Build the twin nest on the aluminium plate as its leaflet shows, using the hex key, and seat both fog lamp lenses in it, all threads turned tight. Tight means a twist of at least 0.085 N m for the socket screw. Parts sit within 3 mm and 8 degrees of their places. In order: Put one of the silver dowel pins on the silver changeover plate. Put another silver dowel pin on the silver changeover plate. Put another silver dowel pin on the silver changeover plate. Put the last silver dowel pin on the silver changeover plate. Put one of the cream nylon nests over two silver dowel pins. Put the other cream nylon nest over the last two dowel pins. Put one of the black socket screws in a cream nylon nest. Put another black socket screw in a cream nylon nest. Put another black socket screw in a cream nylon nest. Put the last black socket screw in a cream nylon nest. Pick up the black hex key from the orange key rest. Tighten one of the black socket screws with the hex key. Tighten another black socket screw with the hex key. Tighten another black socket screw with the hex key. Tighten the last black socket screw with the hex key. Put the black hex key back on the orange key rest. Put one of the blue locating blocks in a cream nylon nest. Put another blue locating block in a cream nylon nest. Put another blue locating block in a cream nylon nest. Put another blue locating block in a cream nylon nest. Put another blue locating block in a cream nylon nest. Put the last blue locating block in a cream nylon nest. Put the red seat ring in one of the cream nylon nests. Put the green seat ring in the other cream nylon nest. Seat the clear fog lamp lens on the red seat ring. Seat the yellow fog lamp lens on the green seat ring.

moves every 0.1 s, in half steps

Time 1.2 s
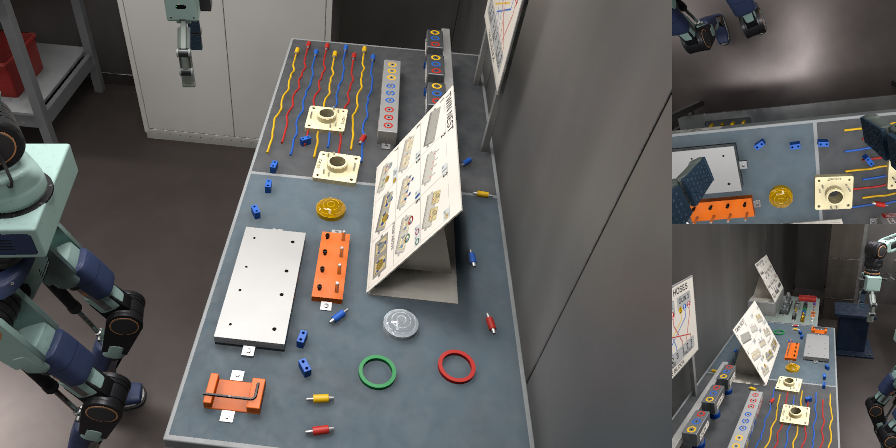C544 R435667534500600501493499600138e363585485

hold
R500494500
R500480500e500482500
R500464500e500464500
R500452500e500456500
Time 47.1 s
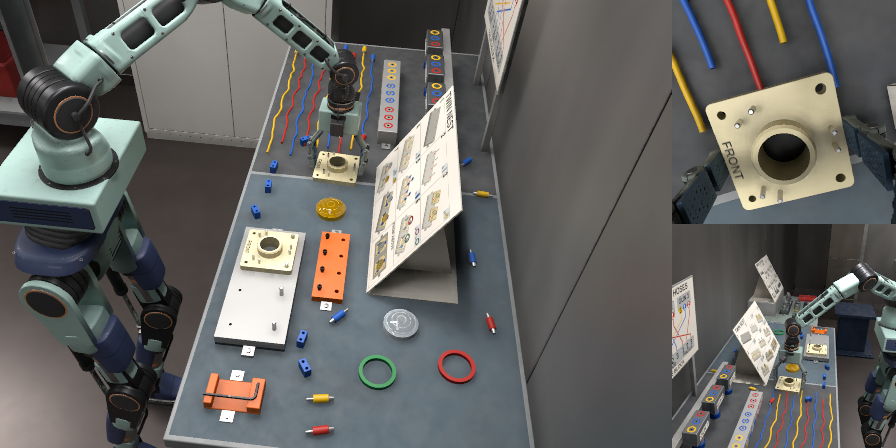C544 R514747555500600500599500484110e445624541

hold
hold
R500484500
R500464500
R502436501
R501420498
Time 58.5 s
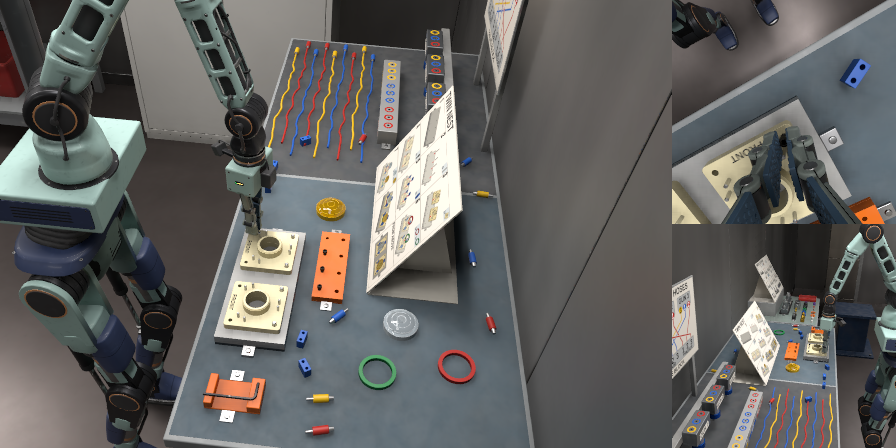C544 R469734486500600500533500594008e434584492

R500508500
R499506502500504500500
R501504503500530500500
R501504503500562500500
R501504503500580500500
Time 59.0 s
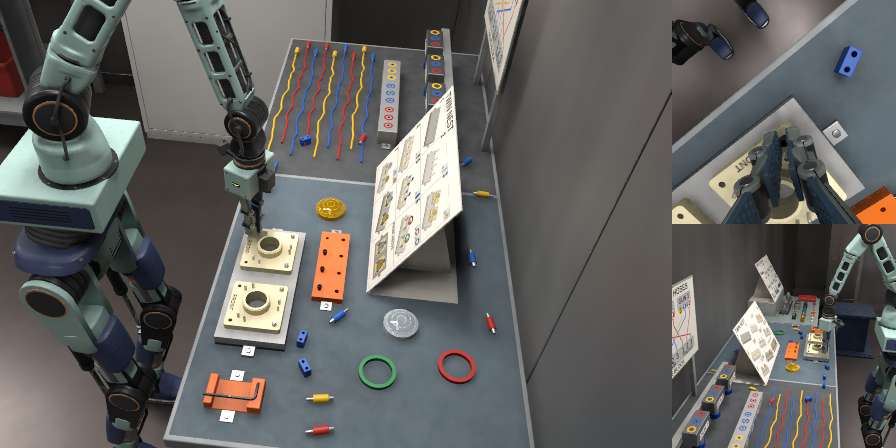C544 R469735486500600500554500584008e435584493

R501504503500582500500
R501500503498554499500
R501496503
R501496503500504500500
hold
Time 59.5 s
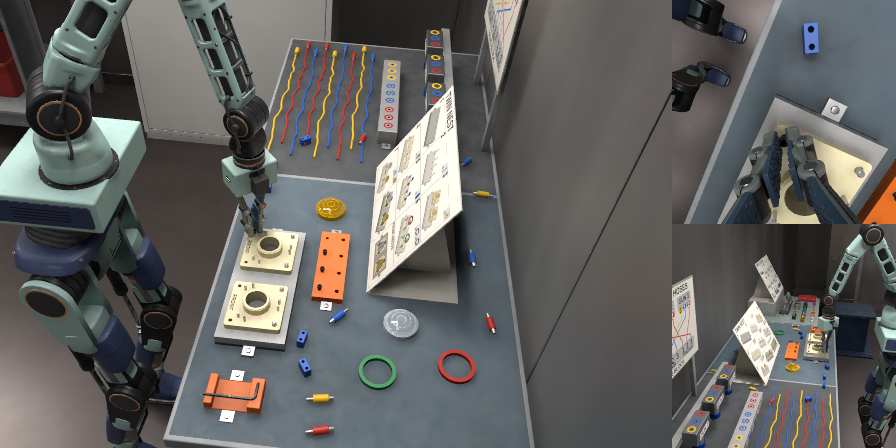C544 R469735486500600500582500557008e434585497

hold
R501496503500500500511
hold
hold
R500498500
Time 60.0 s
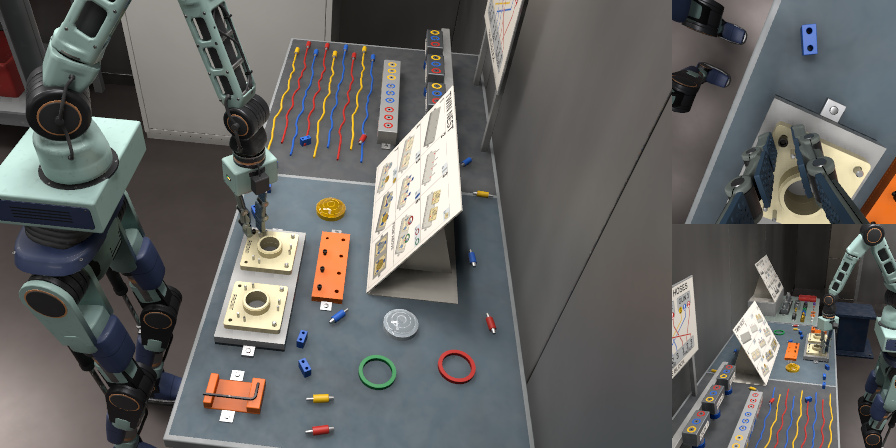C544 R469734486500600499582500557019e434585498

R501490498
R501474498
R515462497500488500500
R539460492500468500500
R563468485500446500503
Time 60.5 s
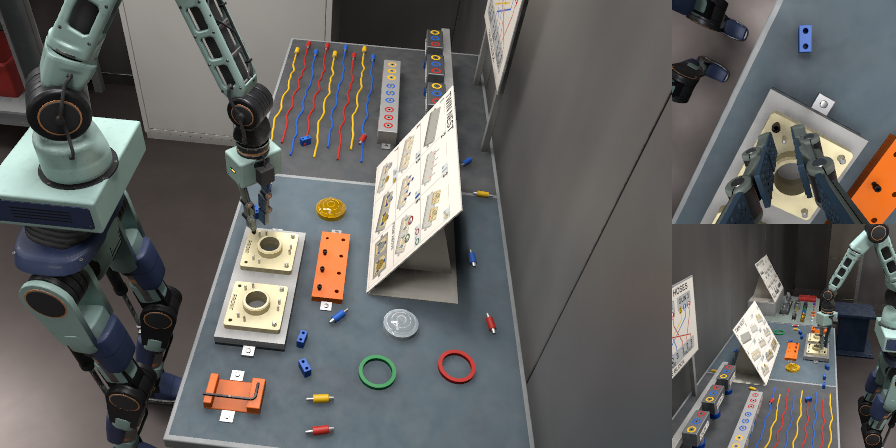C544 R473727485501600500576500565019e429582497

R579484482501424503500
R583498482501412503500
R589506480500406500500e549530472
R583514482501410498500e551534473
R578522483501414498500
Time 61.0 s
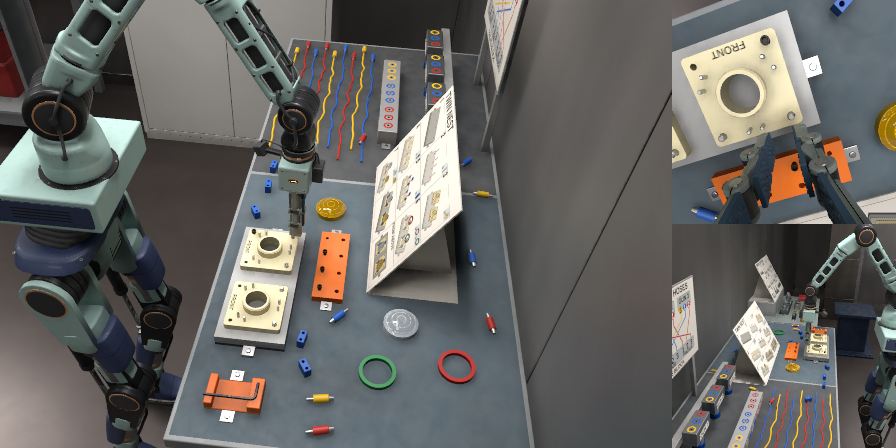C544 R495726481500600500507500600022e441588490

R569528483500424500500
R555534487500440500500
R536536493501458498500
R521532495501478498500
R508520498
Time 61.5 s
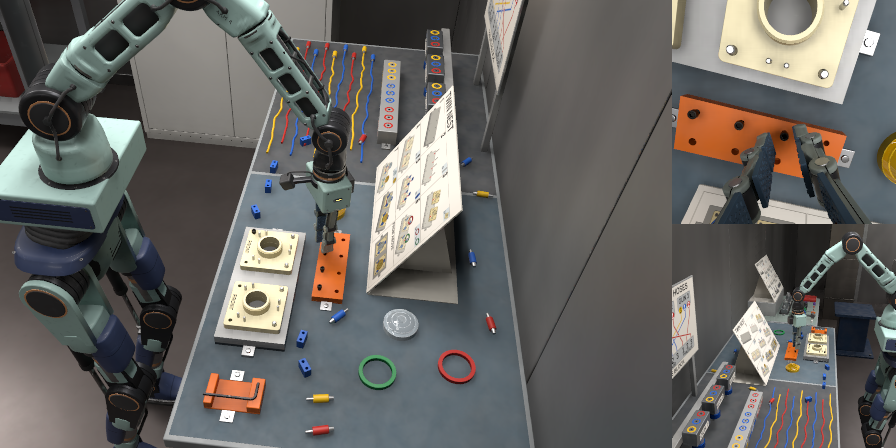C544 R508735478499600500459500591022e452598483

R500508500
hold
hold
hold
R501510503
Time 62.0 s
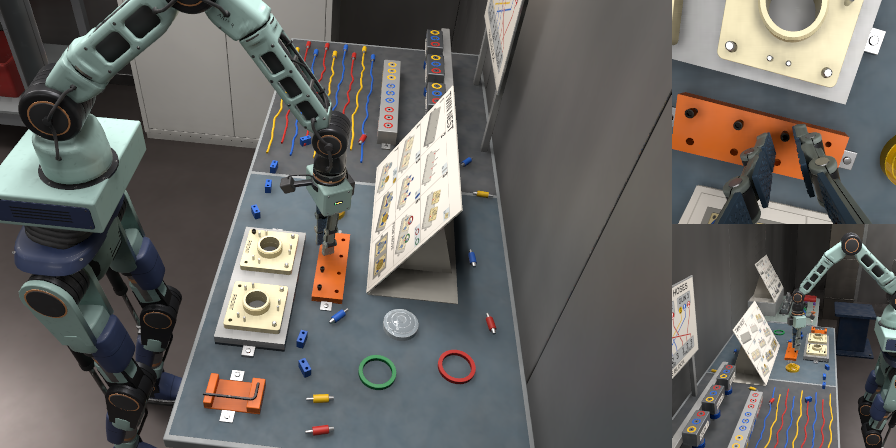C544 R508736478500600500458500591022e452599483

R503518504
R503520504
R500516500
R498510499
hold
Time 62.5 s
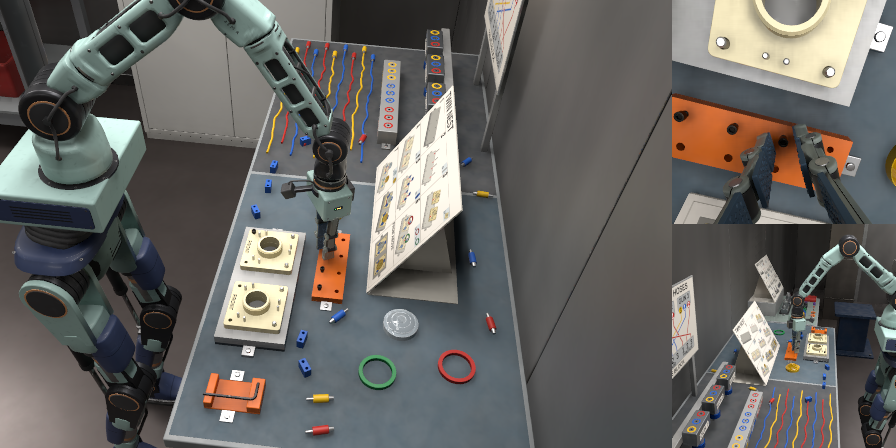C544 R508740478499600500459500591022e454601483

hold
R500500500501500498478
hold
hold
hold
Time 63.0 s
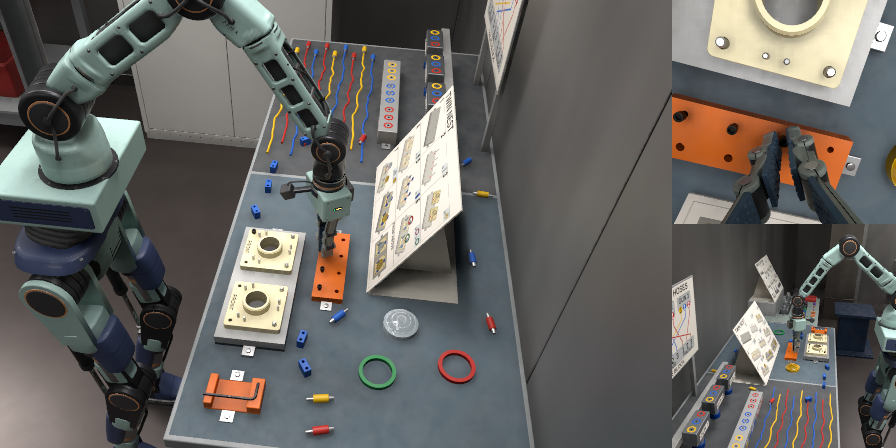C544 R508740478500600500459500591009e454601483

hold
hold
hold
hold
R500486500
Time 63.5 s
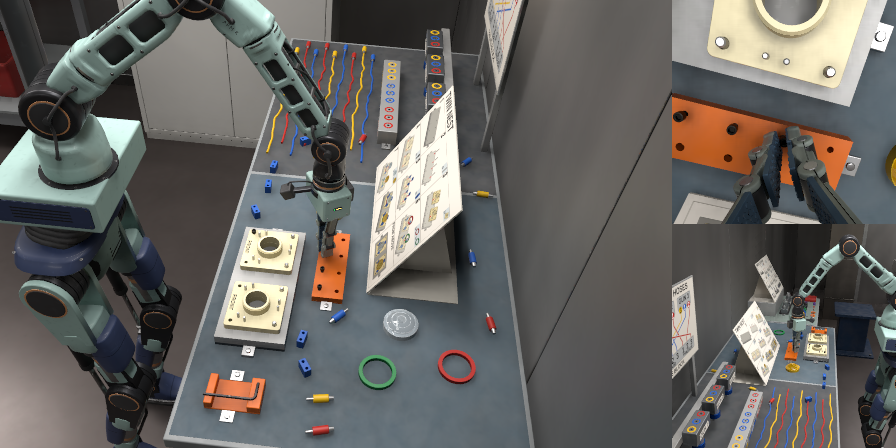C544 R508740478500600500459500591009e454601483

R500470500
R492448498499498502500
R477436492499494502500
R448436483500486500500
R418444475500480500500
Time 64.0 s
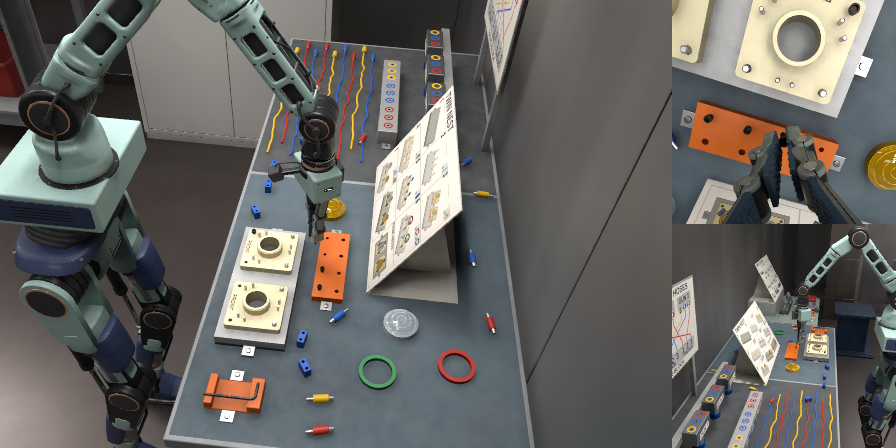C544 R500725475501600500452500588009e444591482

R400462470502476501500
R395482467501474503500
R398498466501474503500
R405508470501476503500
R422514475499482502500
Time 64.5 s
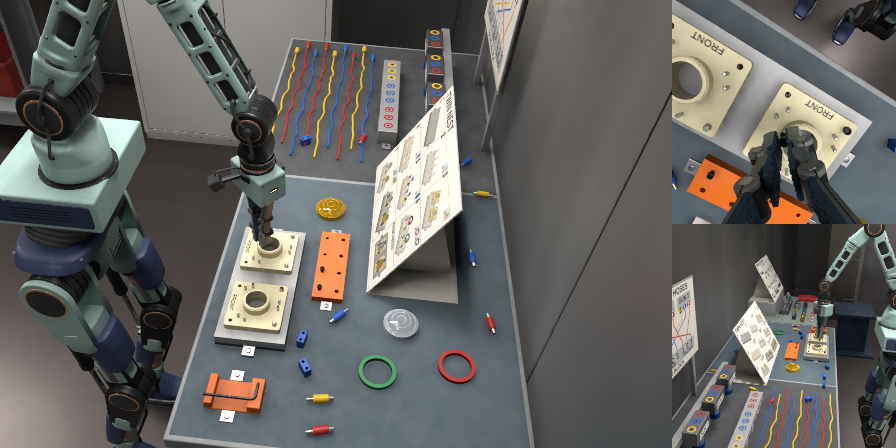C544 R473723467501600501433500575009e427580476

R442520482499488502500
R465522490499492502500
R484518496
R494512499
hold
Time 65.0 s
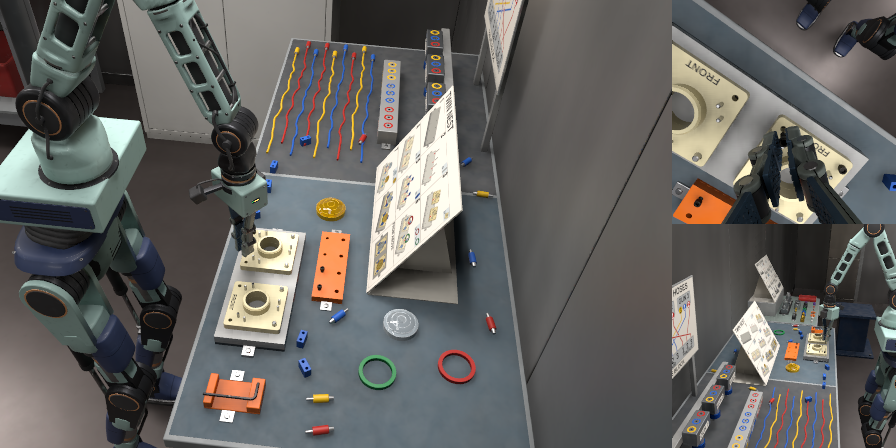C544 R466727465500600500430500571009e427580473

hold
hold
R503502499
R503506499
R501514498
R500520500
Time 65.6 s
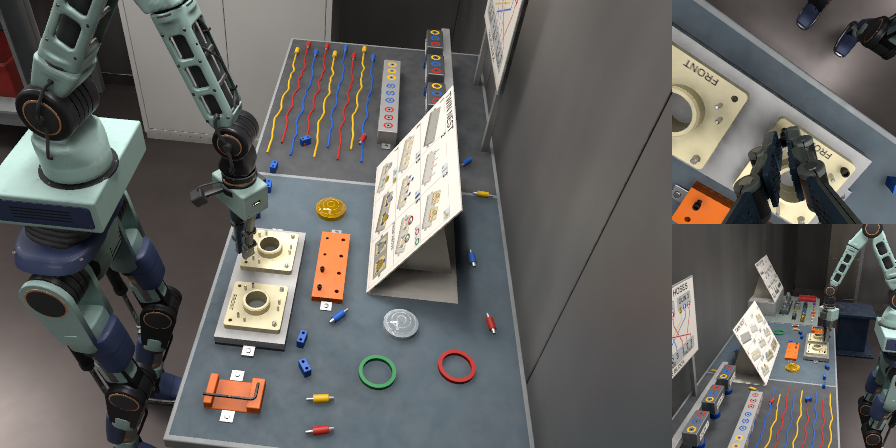C544 R467729464500600500430500571009e428581473

R500518500
R500514500
R500512500
R500512500
R500514500
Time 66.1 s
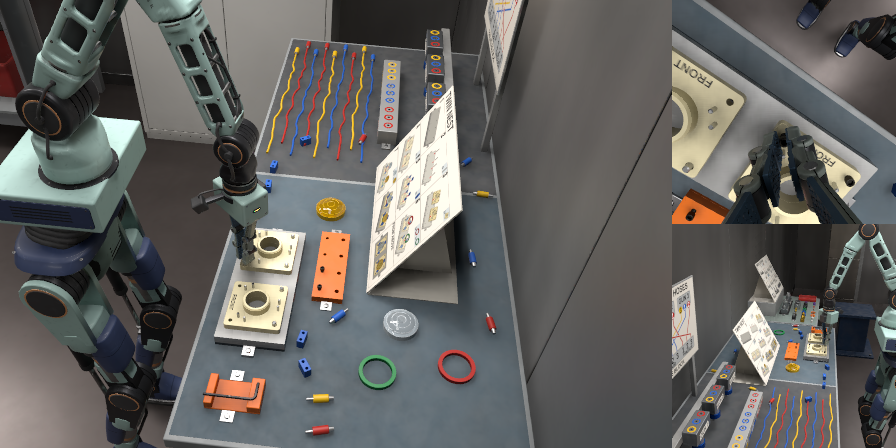C544 R467733465500600500430500571009e432583472

R500512500
R500510500
R500508500500506500500
R500504500500532500500
R500504500500560500500
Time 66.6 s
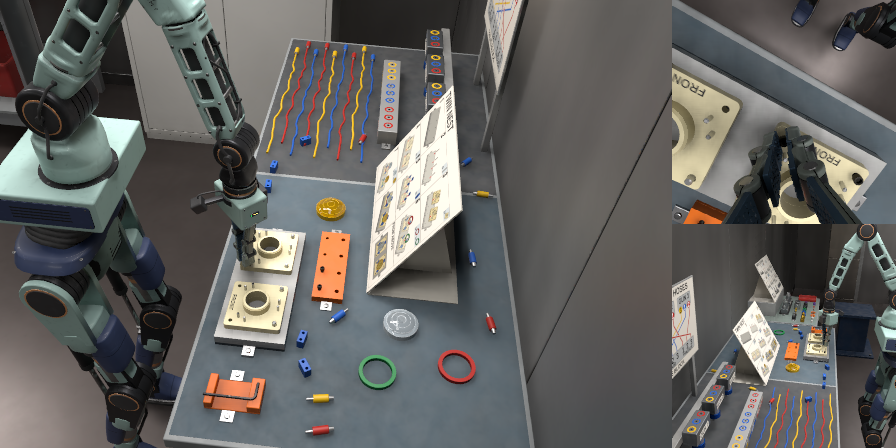C544 R467735464500600500442500582008e434584472

R500504500500580500500
R502504501500582500500
R502500501500554500500
R502496501
R502494501500504500500
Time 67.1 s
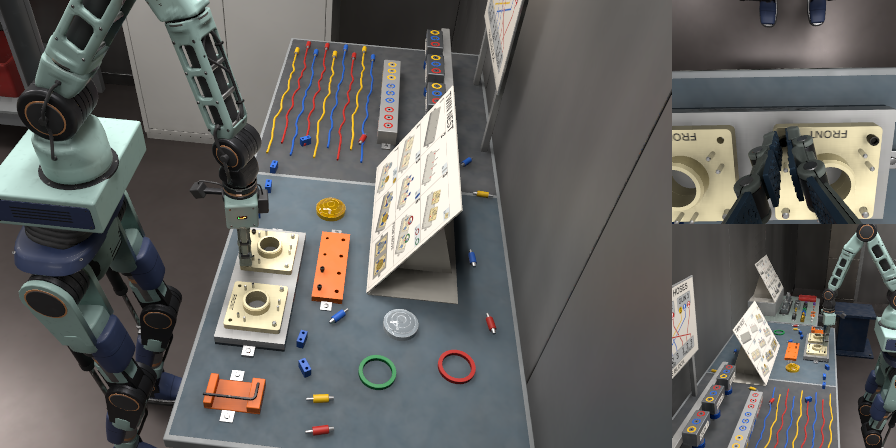C544 R467735464500600500485500599008e435584477

hold
hold
R500494500500500500511
hold
hold
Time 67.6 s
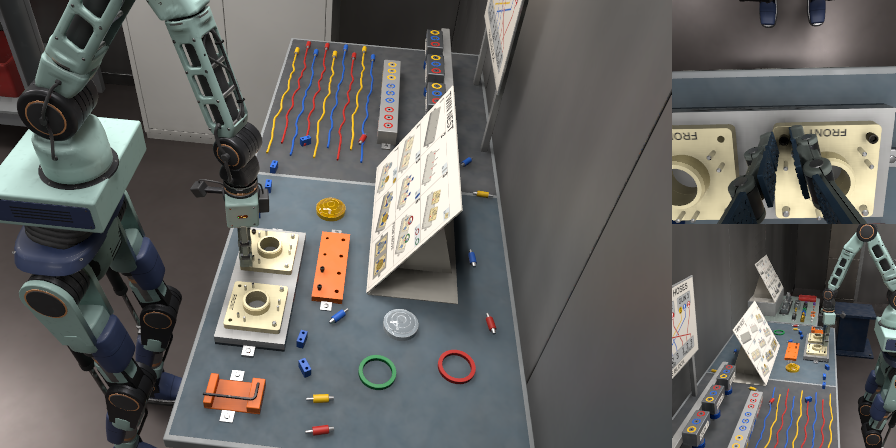C544 R467734464500600500485500599020e435584477

R499498502
R499494502
R502478501
R521462500500508500500
R553456499500524500500
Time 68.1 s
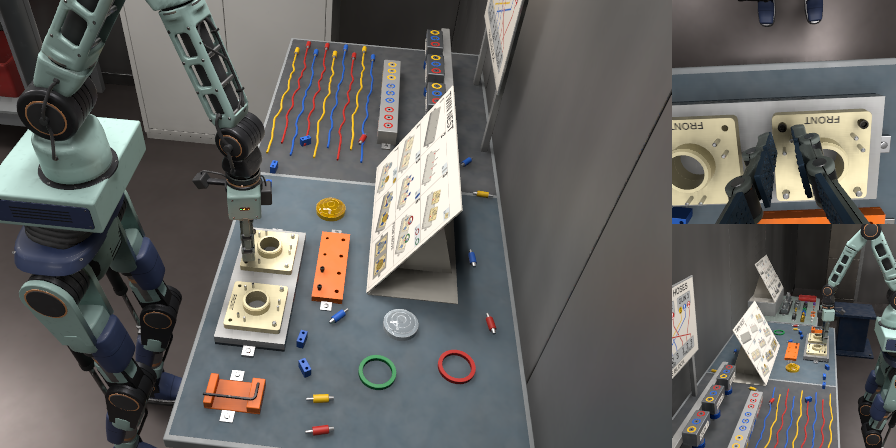C544 R470728465500600500490500599020e431582478

R585466499500542500503e517510535
R606486502500558500500e546530537
R611508502498564499500e565546531
R610520499498564499500
R596530500498556499500
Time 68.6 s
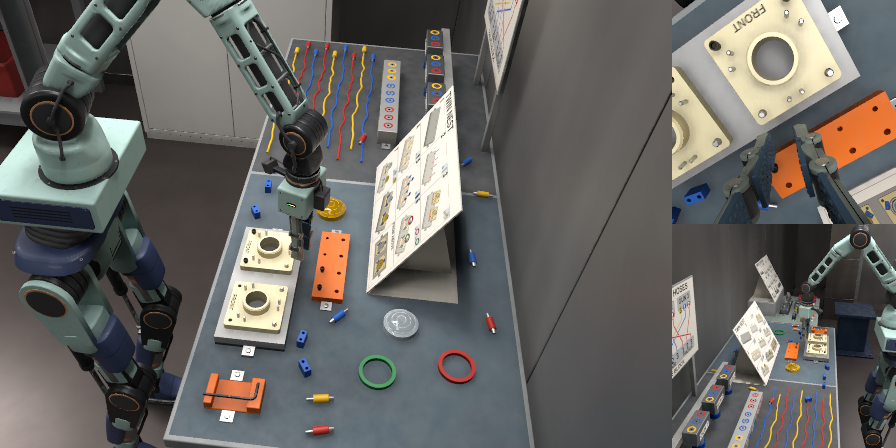C544 R498727465499600500543500591023e443590487

R572538501498542499500
R547540501499528497500
R522534501501512498500
R507522499501504498500
hold
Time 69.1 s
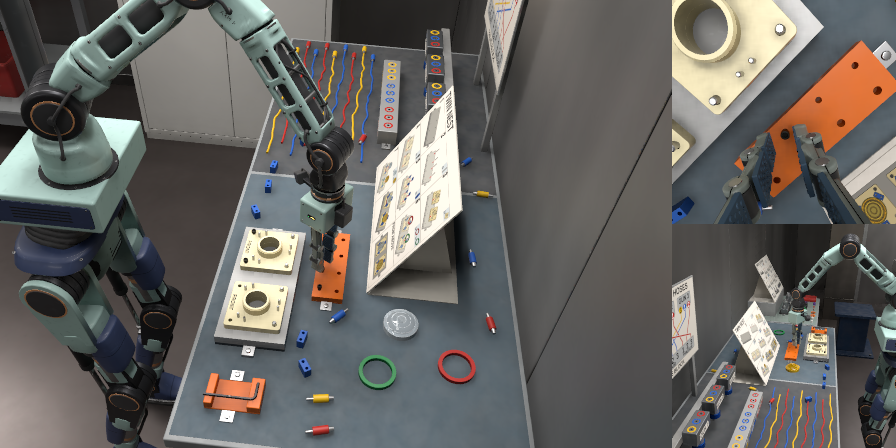C544 R507736465499600500558500581023e454601489

R500502500
hold
hold
R500510500
R501518503
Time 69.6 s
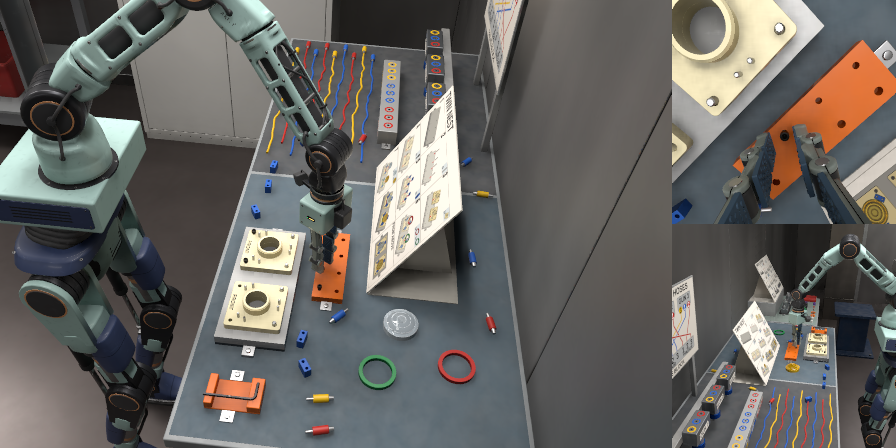C544 R507737465499600500558500582023e454601489

R501520503
R500516500
hold
hold
R500500500
R500500500500500500478
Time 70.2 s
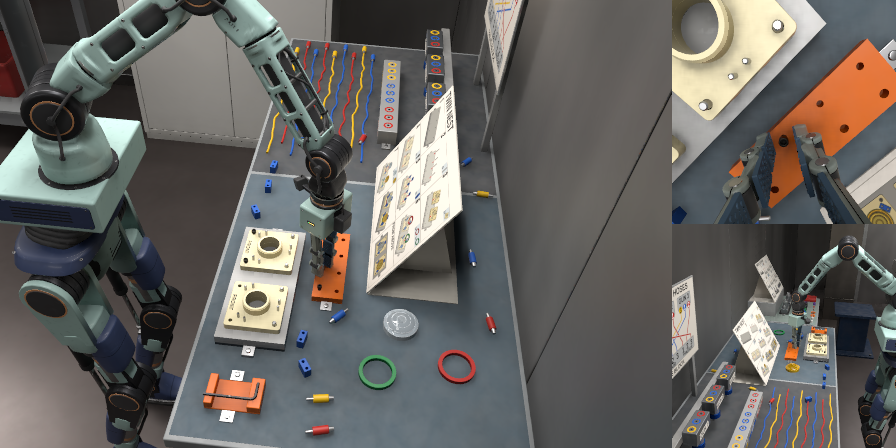C544 R507740465500600500558500582023e456603488

hold
hold
hold
hold
hold
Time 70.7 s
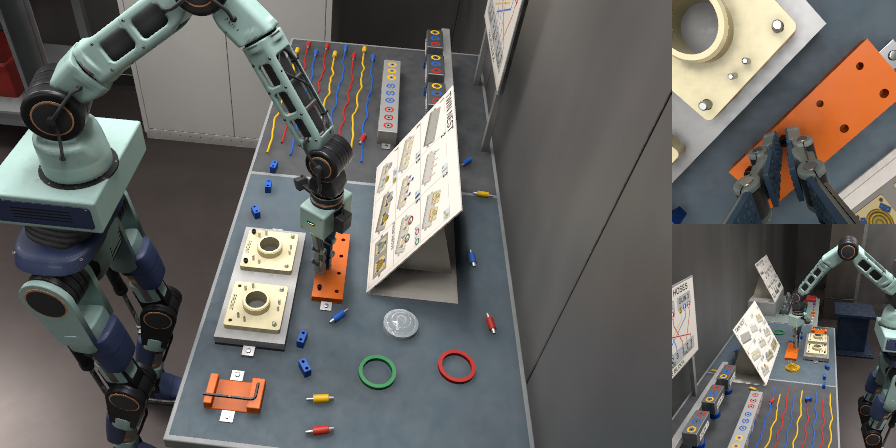C544 R507740465500600500558500581008e456603488

hold
hold
R500486500
R498470499
R490450497500498500500
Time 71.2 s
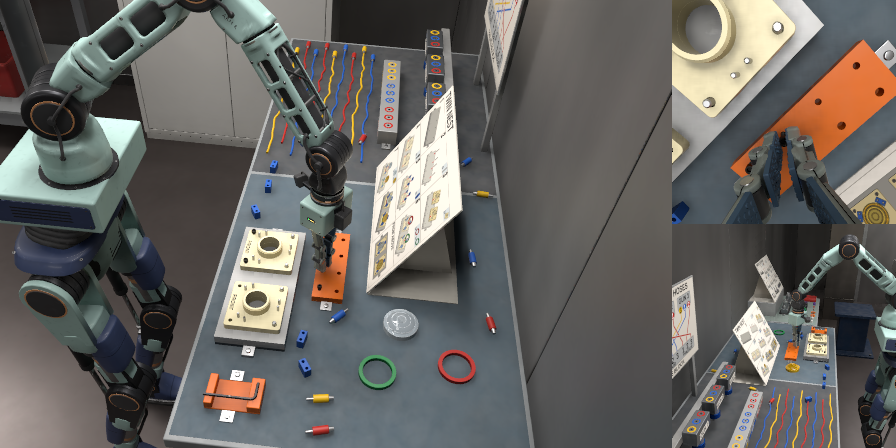C544 R507737465500600500558500582008e454601489

R478436490500496500500
R448434478500490500500
R417444468500484500500
R400464461502480501500
R393480457501478503500
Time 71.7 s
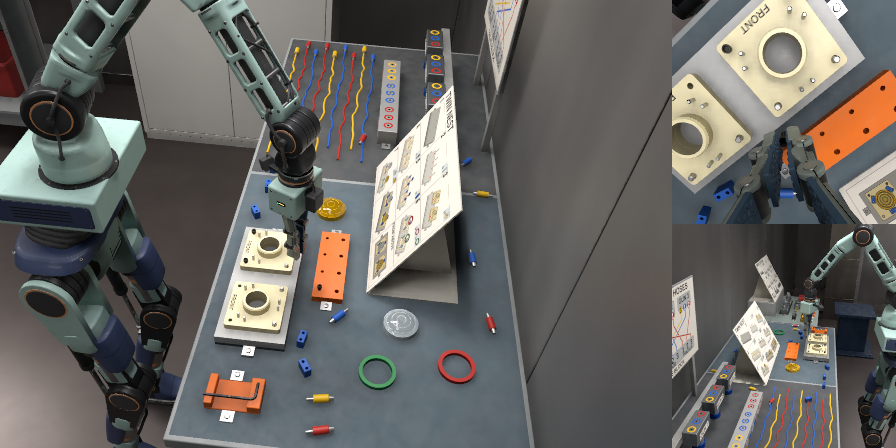C544 R490722459501600500548499588008e438586484

R399498460501480503500
R406508464499482502500
R422514468499486502500
R440518476499490502500
R464522487499494502500
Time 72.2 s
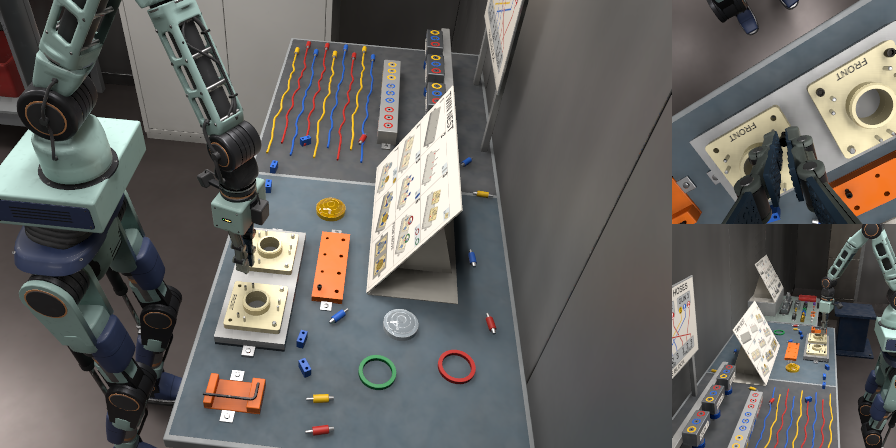C544 R468724449501600500534499594008e428580476

R482520492
R493512496
R498504499
hold
hold
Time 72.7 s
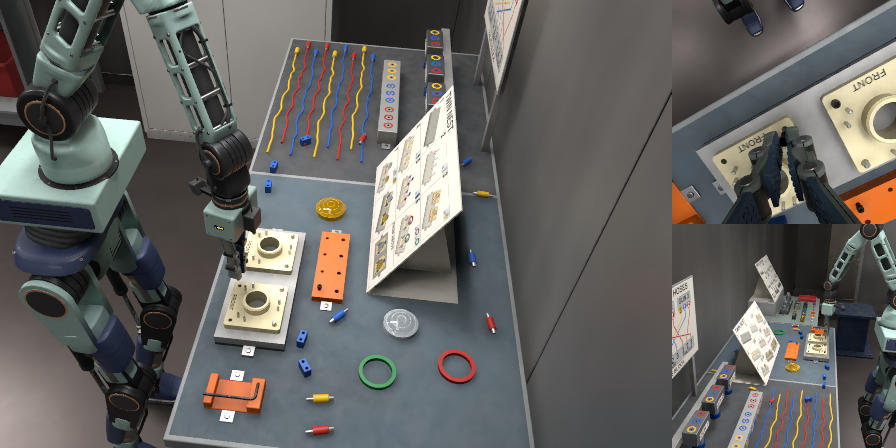C544 R465727448500600500533500594008e429581475

R502504501
R504508502
R502516501
R500520500
R500520500
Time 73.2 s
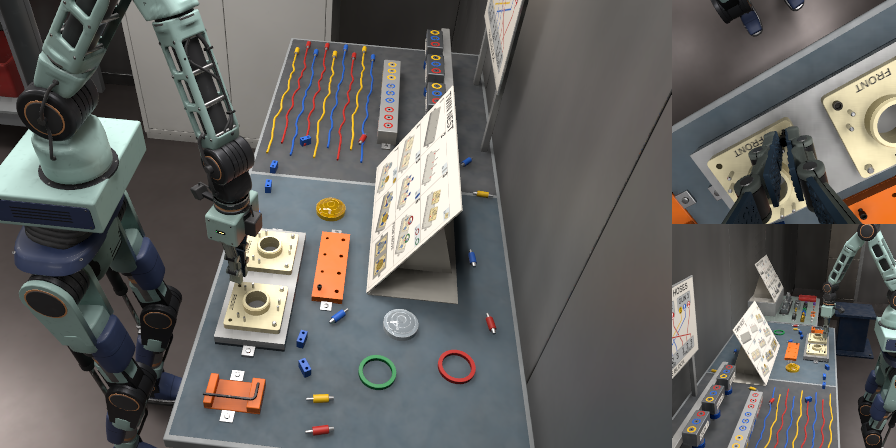C544 R465730449500600500534500594008e432583474

R500514500
R500512500
R500512500
R500512500
R500512500
